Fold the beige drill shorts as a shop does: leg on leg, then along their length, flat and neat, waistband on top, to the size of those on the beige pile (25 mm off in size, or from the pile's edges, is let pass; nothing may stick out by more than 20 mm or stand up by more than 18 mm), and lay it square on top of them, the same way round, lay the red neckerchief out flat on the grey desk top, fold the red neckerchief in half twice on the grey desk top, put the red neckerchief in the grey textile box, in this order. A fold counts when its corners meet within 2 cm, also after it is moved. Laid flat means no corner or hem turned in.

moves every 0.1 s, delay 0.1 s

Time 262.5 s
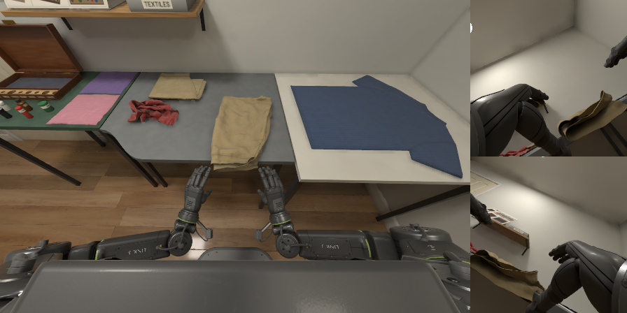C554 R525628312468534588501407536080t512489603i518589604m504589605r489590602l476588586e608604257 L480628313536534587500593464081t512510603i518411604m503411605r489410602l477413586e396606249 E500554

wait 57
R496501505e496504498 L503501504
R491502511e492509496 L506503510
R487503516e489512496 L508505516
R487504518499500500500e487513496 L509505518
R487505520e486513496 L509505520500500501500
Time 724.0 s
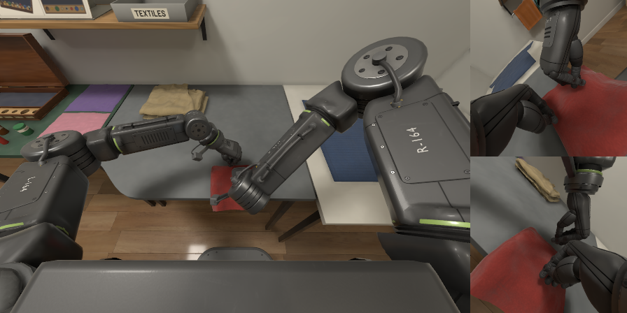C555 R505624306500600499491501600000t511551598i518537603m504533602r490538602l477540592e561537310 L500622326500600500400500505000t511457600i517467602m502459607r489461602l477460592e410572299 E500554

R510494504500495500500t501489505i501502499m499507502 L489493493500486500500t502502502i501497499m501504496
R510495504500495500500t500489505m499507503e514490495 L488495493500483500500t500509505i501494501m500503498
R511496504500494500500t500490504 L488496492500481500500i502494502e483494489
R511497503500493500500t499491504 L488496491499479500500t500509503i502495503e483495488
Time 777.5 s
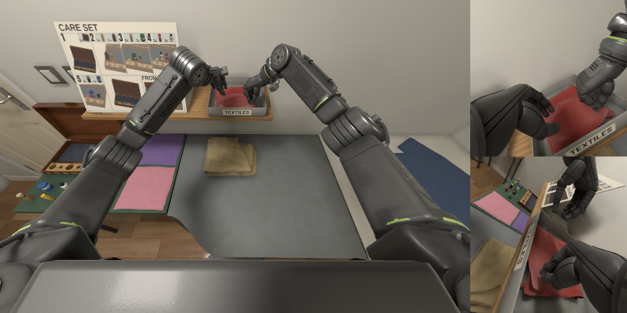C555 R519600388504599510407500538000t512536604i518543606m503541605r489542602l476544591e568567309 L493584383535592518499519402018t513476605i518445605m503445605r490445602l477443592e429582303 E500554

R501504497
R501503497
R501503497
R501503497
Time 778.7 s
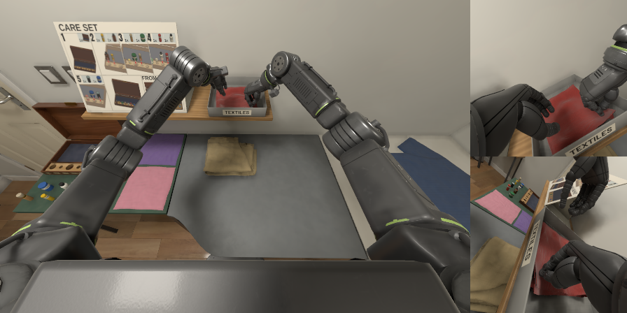C555 R520604387504599510407500538000t512541602i518538604m503541605r489539602l476540592e570569308 L493584383535592518499519402018t513476605i518445605m503445605r490445602l477443592e429582303 E500554

R501504497i497483491
R501504497
R501503498
R501503498
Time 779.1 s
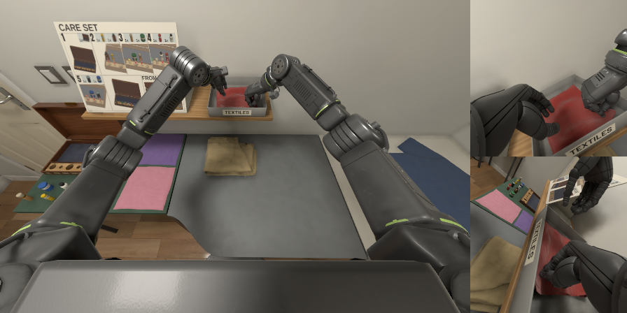C555 R521606387504599510407500538000t511542602i518538604m503541605r489538602l477540592e570570308 L493584383535592518499519402018t513476605i518445605m503445605r490445602l477443592e429582303 E500554

R501503497
R502504497
R500500499
R500498499
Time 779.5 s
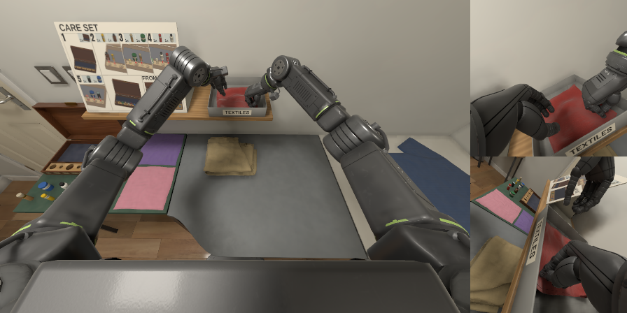C555 R521607386504599510407500538000t511542602i518537604m503541605r489538602l477540592e571571308 L493584383535592518499519402018t513476605i518445605m503445605r490445602l477443592e429582303 E500554

hold
hold
hold
R500499498
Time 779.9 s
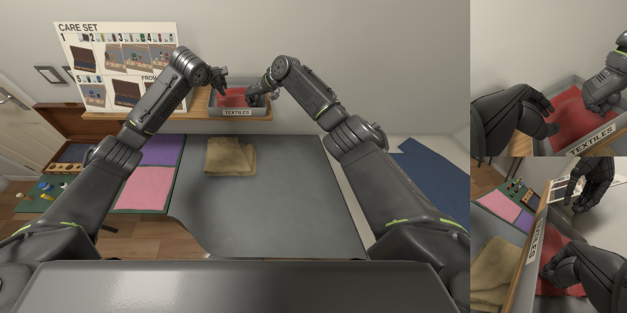C555 R521606386504599510407500538000t511542602i518537604m503541605r489538602l477540592e571571308 L493584383535592518499519402018t513476605i518445605m503445605r490445602l477443592e429582303 E500554

hold
hold
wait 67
R500491499
R499484500
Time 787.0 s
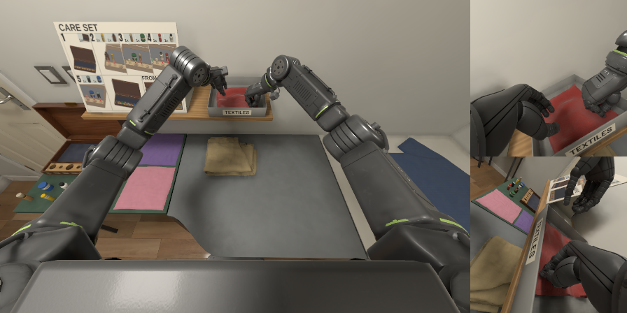C555 R521606386504599510407500538000t511542602i518537604m503541605r489538602l477540592e570571308 L493584383535592518499519402018t513476605i518445605m503445605r490445602l477443592e429582303 E500554

R498478501
R498477502
R499476503502501501500
R499476504503502502500t503509496i499495498m501496498r500504500l500502500
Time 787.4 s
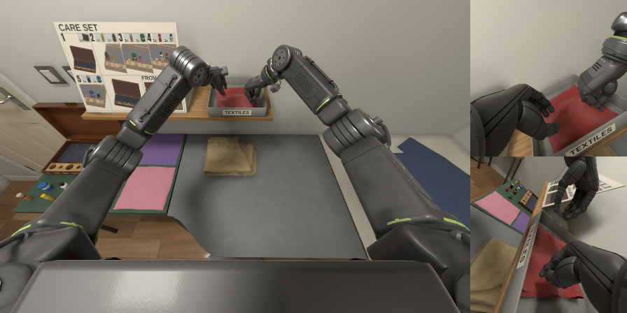C555 R520599388504599510407500538000t511542602i518537604m503541605r489538602l477540592e569567309 L493584383535592518499519402018t513476605i518445605m503445605r490445602l477443592e429582303 E500554

R499477505504503503500t502505498i500498499m501497499l500504500
R499478505504503504500t501502499i500499500m500498499
R499485503504502503500t500498500i500501501m500499500
Rt500496500i501502501m500499500
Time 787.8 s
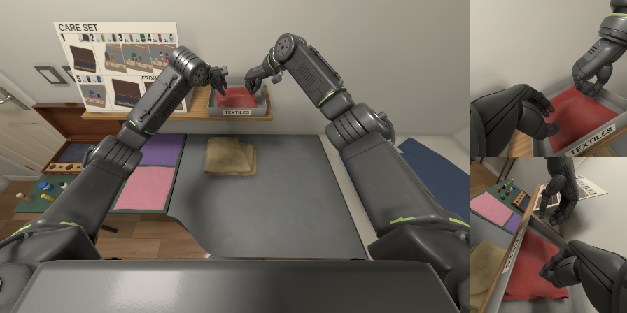C555 R520591390501599515409494541000t511540602i519540605m503542605r489542602l477543592e569564309 L493584383535592518499519402018t513476605i518445605m503445605r490445602l477443592e429582303 E500554

Rt500497500m501500500
Rt500499500m500500499
hold
R500499498499501500500t499499500
R501498500498504502500t499494501i501504501m499504501r500504501l499505501
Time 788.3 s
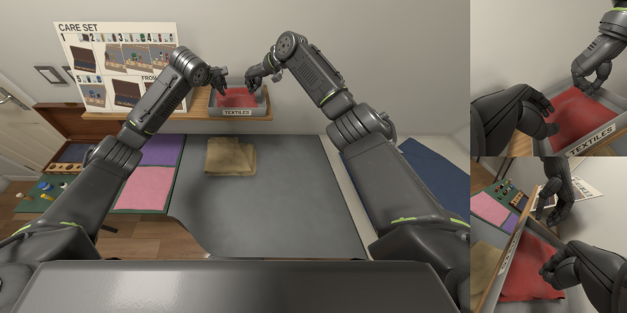C555 R520591391500599516409494541000t511539602i520541605m503542605r489542602l477544592e570564309 L493584383535592518499519402018t513476605i518445605m503445605r490445602l477443592e429582303 E500554

R501497502496508503500t499484502i501513503m499512502r500513501l498511501
R502497504494512504500t499478501i502518502m499515501r500516501l500514500
R502496504493514504500t500483501i500517502m500514500r500511499
R503495505493515505500t501491500i500512499m501509499r500508499l501507499
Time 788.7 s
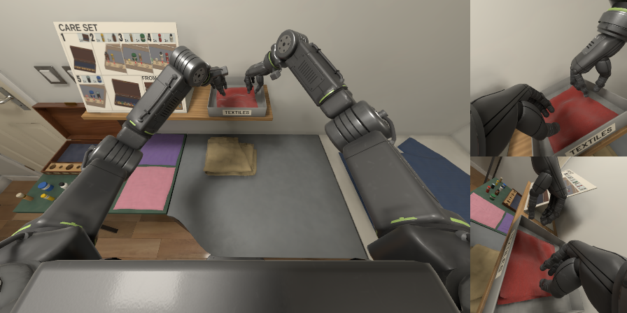C555 R520590392498599510414493550018t510523603i521552608m501555606r489556603l476556592e569563309 L493584383535592518499519402018t513476605i518445605m503445605r490445602l477443592e429582303 E500554

R503495505493516505500i499507498l501506500
R504496505492517505500t501499501i498504498
R504495505492517505500t501500501i498502499m501500500l500502500
R504495506492517505500
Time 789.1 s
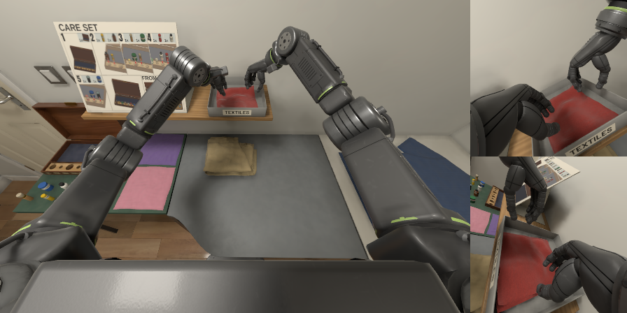C555 R521588394492600500428494569031t511517604i519561606m503561605r489561602l477563592e566561310 L493584383535592518499519402018t513476605i518445605m503445605r490445602l477443592e429582303 E500554

R503495506492517506500t501501500i500500499
R503496505492516505500t501501500i499500499
R503496504493515505500
R503496503494514504500
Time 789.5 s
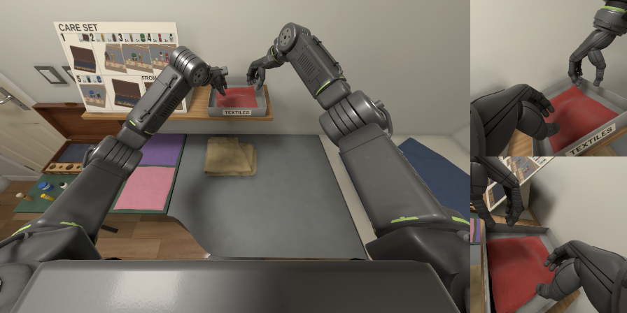C555 R522587397486599493441497581030t512518604i518561605m503561605r489562602l477563592e564558311 L493584383535592518499519402018t513476605i518445605m503445605r490445602l477443592e429582303 E500554

R503497502495512504500
R502497501496508503500
R501498499
hold
